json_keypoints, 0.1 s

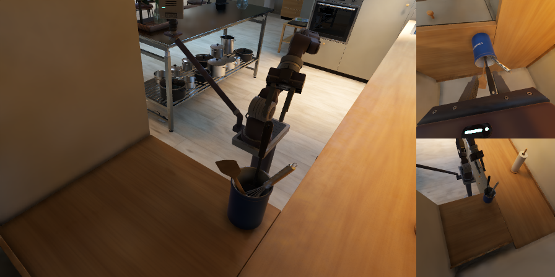R 267 106 298, 75 17 -64, -20 98 3, 40. Camera 931 341 730, -64 -46 -62, -61 79 5
{"arm": {"points": [176.4, 85.3, 373.8, 272.6, 76.9, 296.7, 260.7, 135.3, 298.5]}}

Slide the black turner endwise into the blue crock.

{"done": true}
